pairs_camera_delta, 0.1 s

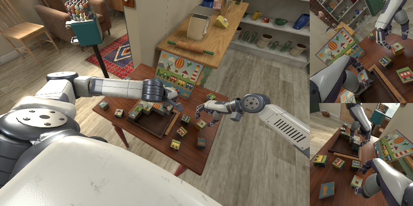R 235 82 628, -19 71 68, -67 -60 44, 47, tips 15 16 124, 24 78 126, 6 78 125, -9 40 66, -21 39 59. L 69 17 645, 0 59 81, -62 63 -46, 33, tips 15 -23 124, 23 -71 125, 6 -71 125, -10 -42 56, -22 -42 51. Camera 629, 0 -59 -81

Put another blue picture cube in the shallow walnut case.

R: position x=+0 y=+0 z=+0 thumb thumb_x=+0 thumb_y=+0 thumb_z=+0 ring ring_x=+0 ring_y=+0 ring_z=-1 little little_x=-1 little_y=+1 little_z=+0 | L: position x=+9 y=+3 z=+1 rotation rx=+0.0 ry=-4.5 rz=-5.4 grip=-15 thumb thumb_x=+1 thumb_y=-14 thumb_z=-3 index index_x=-1 index_y=+7 index_z=-1 middle middle_x=+1 middle_y=+7 middle_z=-2 ring ring_x=+0 ring_y=+0 ring_z=+0 little little_x=+1 little_y=+1 little_z=+0
